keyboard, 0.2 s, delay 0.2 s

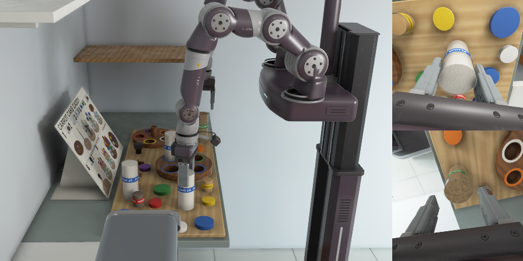R 35 629 1839, 0 100 0, -100 -1 4, 68. L -21 683 1298, 0 100 0, -25 0 -97, 54. Base. Camera 798, 0 37 93, 100 -1 0

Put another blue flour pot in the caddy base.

L> r16 w2 x10
